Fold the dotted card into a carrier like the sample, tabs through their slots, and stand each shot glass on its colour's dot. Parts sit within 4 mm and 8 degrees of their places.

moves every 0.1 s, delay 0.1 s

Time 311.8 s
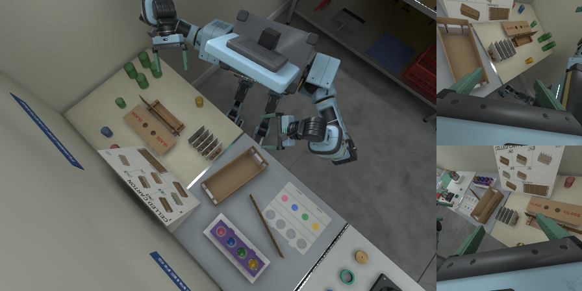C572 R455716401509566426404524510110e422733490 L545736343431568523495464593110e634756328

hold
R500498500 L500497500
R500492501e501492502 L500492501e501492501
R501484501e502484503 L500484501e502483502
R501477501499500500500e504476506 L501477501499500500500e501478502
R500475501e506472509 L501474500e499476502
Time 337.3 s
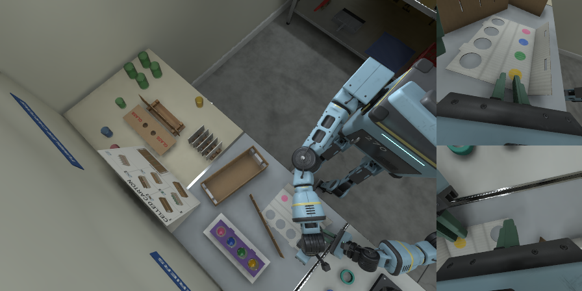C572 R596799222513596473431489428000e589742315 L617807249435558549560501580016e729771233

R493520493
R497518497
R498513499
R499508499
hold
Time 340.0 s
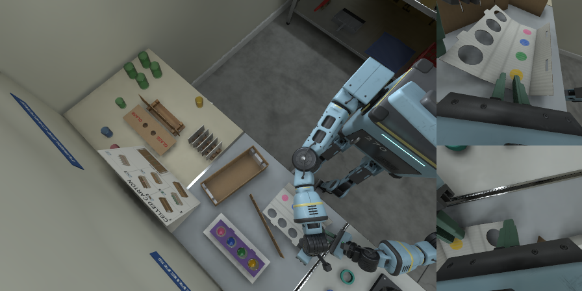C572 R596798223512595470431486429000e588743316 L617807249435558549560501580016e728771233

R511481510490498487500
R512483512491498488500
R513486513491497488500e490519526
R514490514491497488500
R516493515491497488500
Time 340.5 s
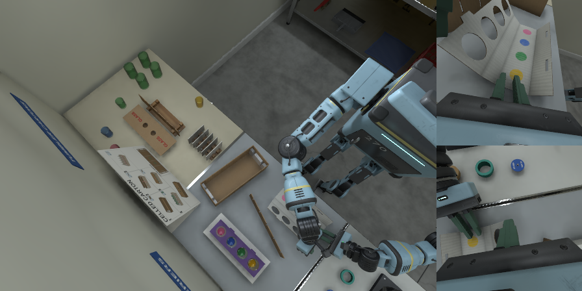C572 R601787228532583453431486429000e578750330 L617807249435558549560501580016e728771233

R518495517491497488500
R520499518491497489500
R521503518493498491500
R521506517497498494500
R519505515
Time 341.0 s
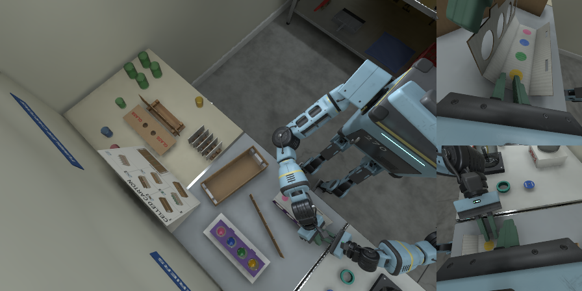C572 R609783236548565441431486429000e576761344 L617807249435558549560501580016e728771233

R517506512
R513505511
R512509511
R510511509
R508513508
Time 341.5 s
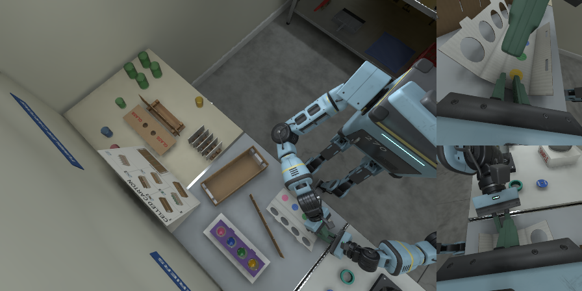C572 R618786244550564441431487428000e576765351 L617807249435558549560501580016e728771233

R506513506
R505513505
R504512504
R503513503
R503513502 L503514501
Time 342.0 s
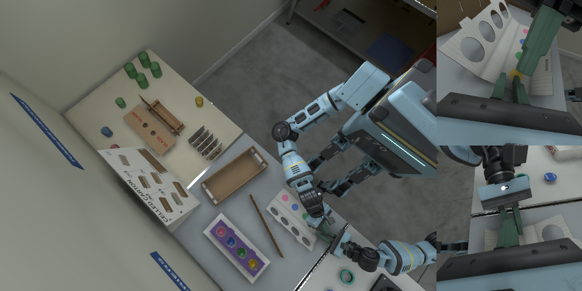C572 R621792248550564441431488428000e578768354 L617807249435558549560501580016e728771233

R501509501 L503509500
L504504499
L506501497
L509499494
L513495490
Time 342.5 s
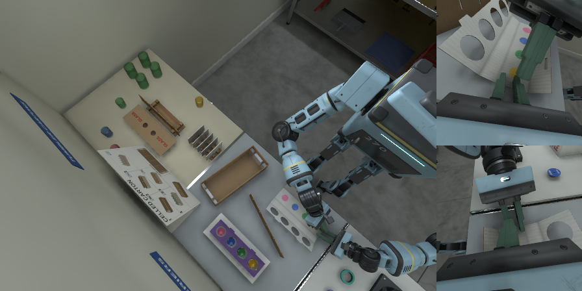C572 R622796248550564441431488428000e579770355 L618807248436559549560500580016e729771232

L516493488
L513493492
L508495497500500500540
L503497499500500500540
L501499501500501500540
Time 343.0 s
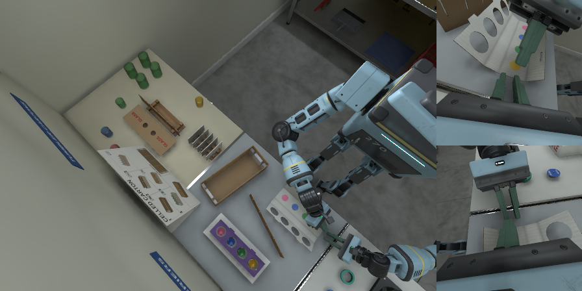C572 R622795248550564441431488428000e579769355 L624803244436560548560500580017e735768230

L502500503500503500540
L504500505500504500540
L505501505500505500540
L506501505500505500535
L505501505500506500500
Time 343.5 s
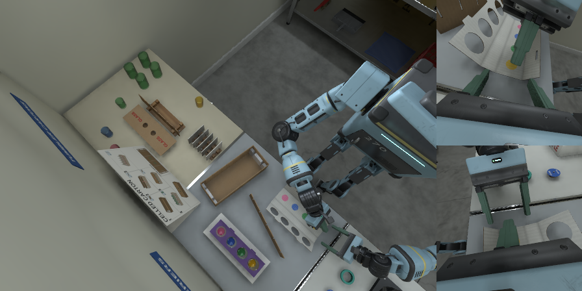C572 R622795248550564441431488428000e579769355 L626803246439560551564500576089e735767230

L503501503500505500500
L501501501500503500500
L500501501
hold
hold
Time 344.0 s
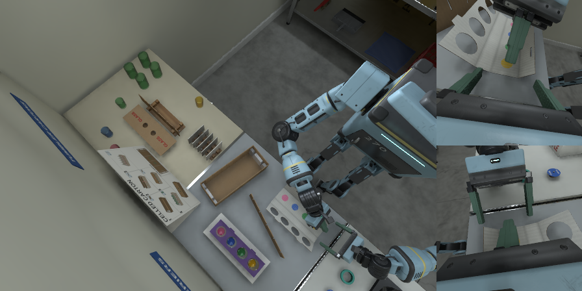C572 R622796248550564441431488428000e579769355 L627803247442560555570501572110e735767229

hold
hold
L500501500
hold
L500501500
L500501500
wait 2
R496490497501501501500 L499501498500499500460
R491480494502501503500 L497501497500497500460
R485472489504501504500 L496501495500495500460
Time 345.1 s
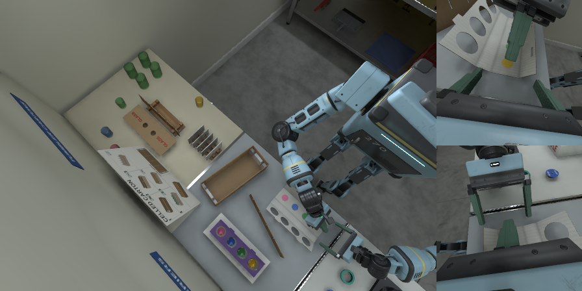C572 R621793247549565442431488429000e578769355 L627803246442560555569501573103e735767229

R480473485506501505500 L495502495501495500460
R473480476508502508500 L495502495500495500460
R469489468510502510500 L495502497500494500460
R467495465511502511500 L495501500500496500463
R468499467510502511500 L495502502
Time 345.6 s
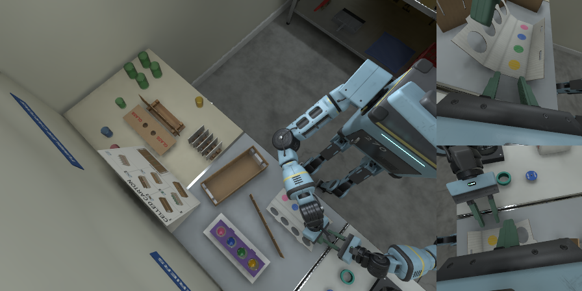C572 R608782235538578450431488429000e575756340 L624804245437560549561500579031e735768230

R474506473509502510500 L492502505
R480514479509502509500 L489503507
R487519487506501507500 L489504509
R494521493503501504500 L492505508
R499520499 L495507505
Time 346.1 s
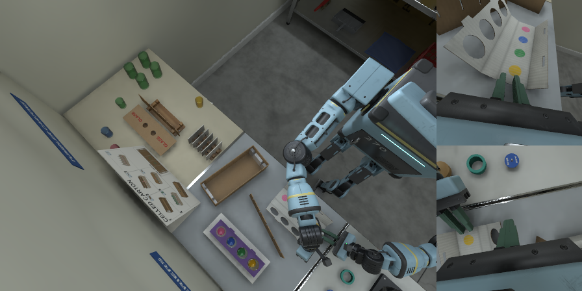C572 R597788223523590462431488429000e582744322 L620806248437560549561500579016e731770231

R502517502 L497509502
R503510504 L500511501
R505505504 L502514501
R503502503 L503515501
L503515500
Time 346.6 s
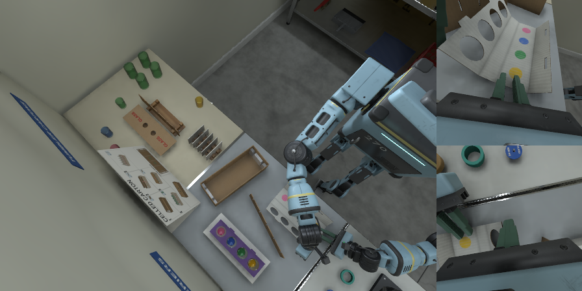C572 R599794225523590462430488429000e583747322 L618807249435558549561501579016e729771233

hold
hold
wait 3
R499499498
R498499497
hold
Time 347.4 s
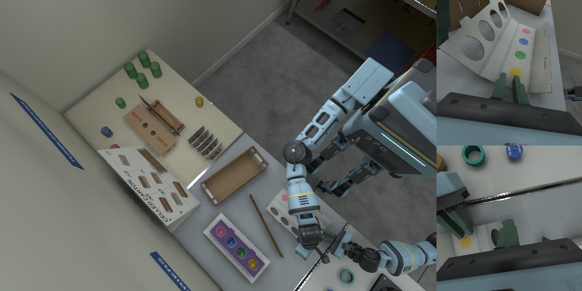C572 R598794225523590462430488429000e583747323 L618807249435557549561501579016e729771233

hold
hold
R503497502
R506493506
R507491508498499498500
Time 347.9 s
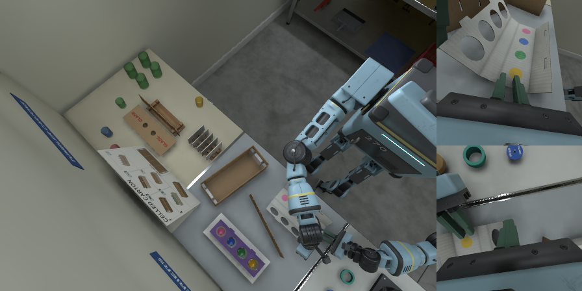C572 R599793225523590462430488429000e582747323 L618807249435557549561501579016e729771233

R509491510495499495500
R512491513492499492500
R515491516491498490500
R517492518490497489500
R519494519490498488500
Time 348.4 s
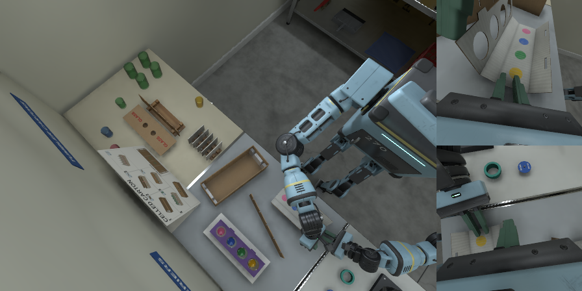C572 R606787232534581452431487429000e577752333 L618807249435557549561501579016e729771233

R518496517490498489500e500524530
R516499515491498490500
R515501513493498492500
R515504512496499495500
R515506511498499497500
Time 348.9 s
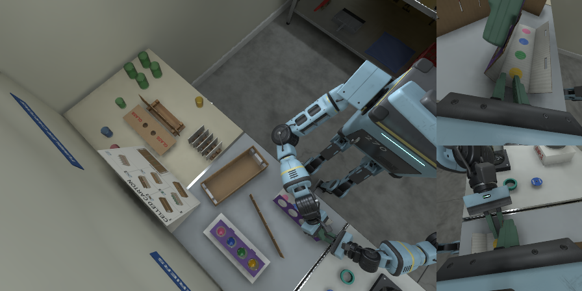C572 R614785241548565441431487429000e576763348 L618807249435557549561501579016e729771233

R515509510
R512511508
R510513506
R508514505
R506514504
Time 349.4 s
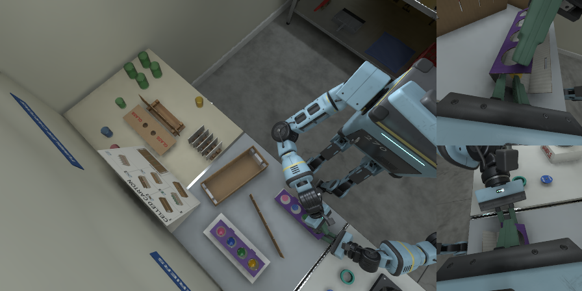C572 R620790247550564441431488429000e577768354 L618807249435557549561501579016e729771233

R505514503
R504514502
R502509500
hold
hold
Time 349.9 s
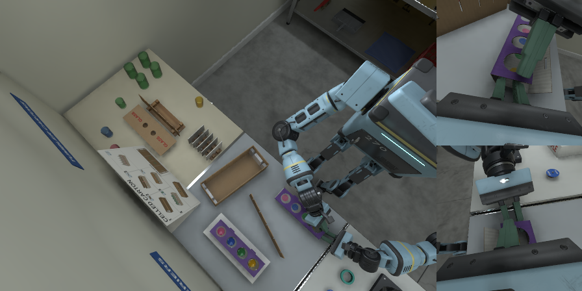C572 R622795248550564441431488429000e579770356 L618807249435557549561501579016e729771233

L503509500
L504505499
L505502498
L507500496
L512496492
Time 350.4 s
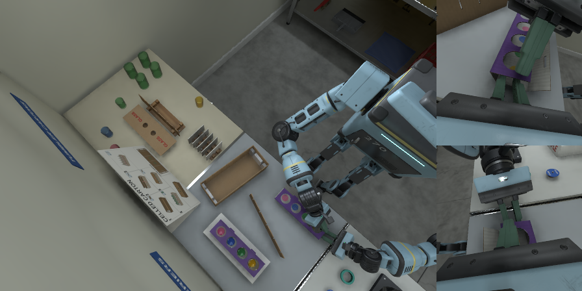C572 R622795248550564441431488429000e579770355 L619807248436559549561500579016e730771232

L515493489
L513493491
L508495497500500499540
L503497499500500499540
L501498500500501500540
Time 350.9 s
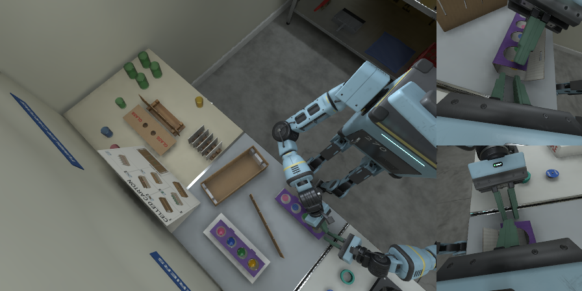C572 R622795248550564441431488429000e579770355 L625803244437560548561500579026e735768230

L502500502500502500540
L504501504500504500540
L506501506500505500540
L506501506500506500534
L504501505501506500500
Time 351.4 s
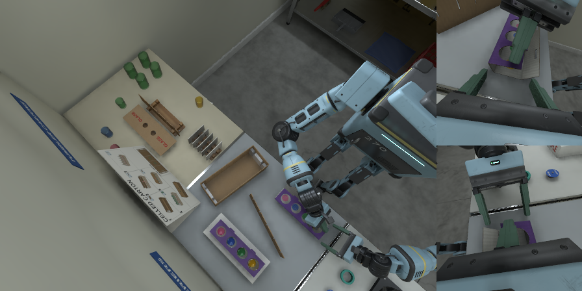C572 R622795248550564441431488429000e579770355 L627803247440560553567500575105e736767230

L502501503501505500500
L501501501500503500500
hold
L500500500
hold
L499501501
R500502500 L495505502
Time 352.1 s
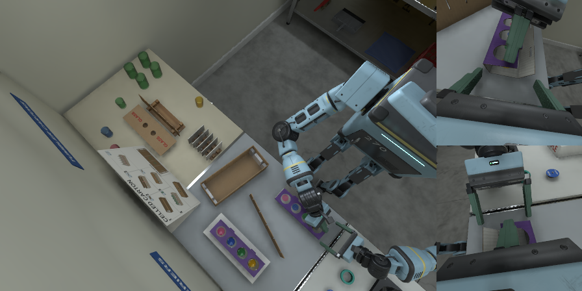C572 R622795248550564441431488429000e579770355 L628803247443560556570500571110e735767229

R500503500 L491508504
R500504500 L486508508
R500503500 L483507512
R500503500 L485504513
R500503501 L490502511
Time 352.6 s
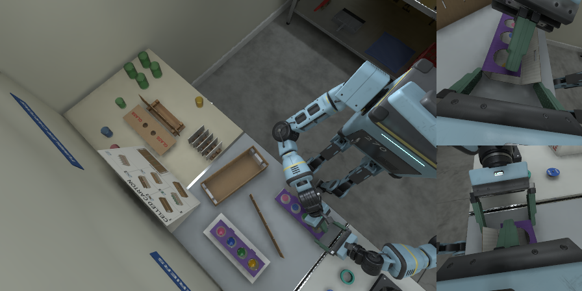C572 R622796248550564441431488429000e579770356 L622806251443560556570500571110e729769231

R503502502 L496501507
R505501504 L500500504500500500490
R505501505
R504501504 L500500500500500500490
L499501499500500500490
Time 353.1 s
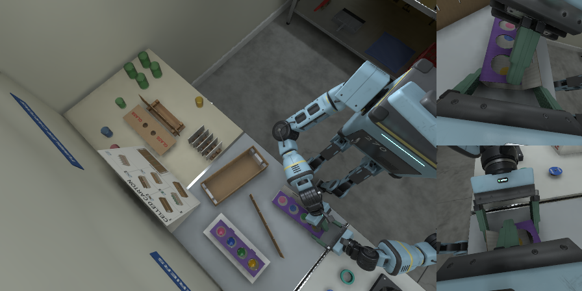C572 R623797249550564441431488429000e579771357 L620806254443560556570500571100e727770232

L498501498501500500490
L497501497501500500490
L497500497
hold
hold
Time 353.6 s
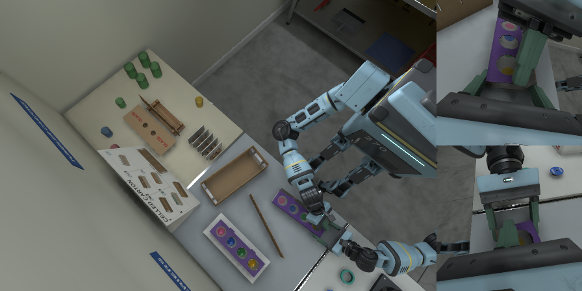C572 R624797250550564441431488429000e579771357 L619806253443560556570500571081e726770232

L500500499499500500494
hold
R500501501
hold
hold
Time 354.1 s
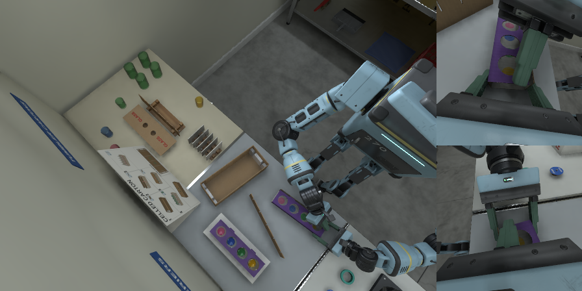C572 R624797250550564441431488429000e579771357 L619806253443560556570500571076e726770232

hold
hold
L500501500500500500490
L500501500500500500490
L500501500500500500490
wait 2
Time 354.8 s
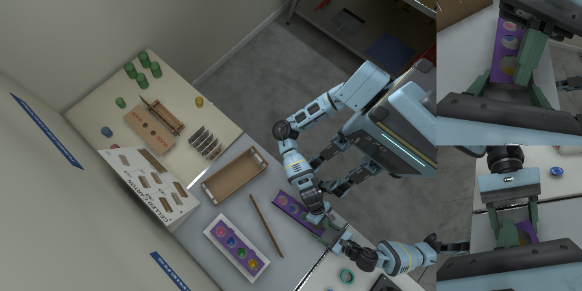C572 R624797250550564441431488429000e579771357 L619806253443560556570500571074e726770232

hold
L500501500500500500518
hold
hold
hold
R500498500 L501498499
